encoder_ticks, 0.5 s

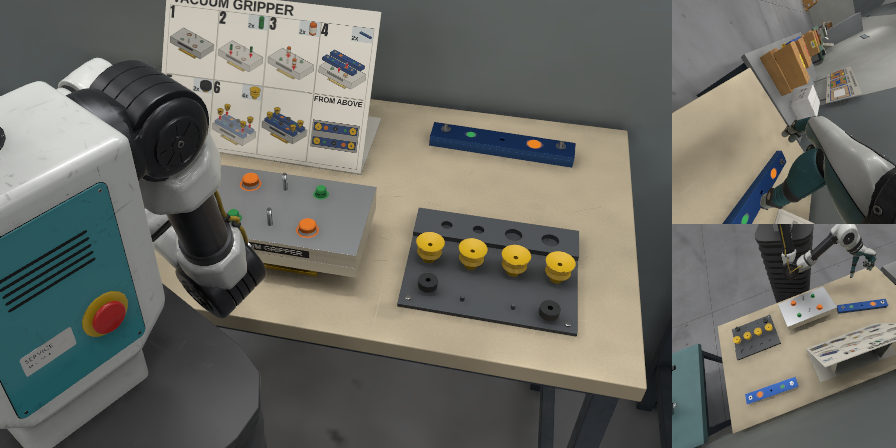R joints 2 16 129 14 -86 -29, 433 -288 160, 22 -34 -91, 85 53 1, 89, tips 15 -7 124, 24 98 126, 7 97 125, -10 40 66, -21 39 59. Torso joints 434. Base. Camera -570 155 938, 50 -54 -68, -73 -68 -1
2068,2226,3520,2208,1071,1713,89,15,-7,124,24,98,126,7,97,125,-10,40,66,-21,39,59,434,0,0,2048

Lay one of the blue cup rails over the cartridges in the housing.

2042,2246,3479,2140,1164,1942,63,15,11,124,24,85,125,7,86,125,-10,40,66,-21,39,58,434,0,0,2048
